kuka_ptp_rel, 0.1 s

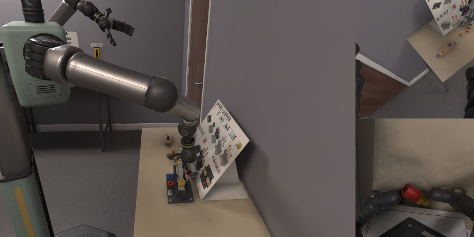R joints 77 45 -109 86 -56 -11 45, 546 -294 1, 10 2 -99, 9 100 2, 32, tips 0 -26 129, 23 101 131, 0 24 131, -23 103 129. L joints -36 83 84 131 -70 27 164, 448 308 528, 61 -56 -56, -79 -48 -38, 126, tips 0 76 145, 23 -74 147, 0 -74 147, -23 -74 147. Torso joints 865. Camera 77 -1025 657, 44 80 -41, 88 -47 3

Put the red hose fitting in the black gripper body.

R: GRIP(25.1)
R: SET_thumb({thumb_x 0.0, thumb_y 3.0, thumb_z 0.0})
R: SET_middle({middle_x 0.0, middle_y -3.0, middle_z 0.0})
